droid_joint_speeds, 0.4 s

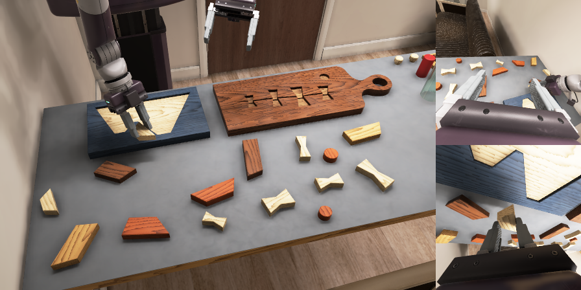R joints -19 60 7 120 -7 -32 -2, 428 -46 98, 37 20 -91, -47 88 0, 33. L joints 33 -11 69 112 -68 -57 -163, 404 205 309, 76 -43 -48, -45 -89 9, 94. Torso joints 881. Base. Camera 1165 -41 828, -64 18 -75, 28 96 -1

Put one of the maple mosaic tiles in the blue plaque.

[0.25, -0.04, 0.09, 0.13, -0.65, -0.14, -0.33, 0.75, 0.00, 0.00, 0.00, 0.00, 0.00, 0.00, 0.00, 0.00, 0.000, 0.000, 0.000, 0.000]
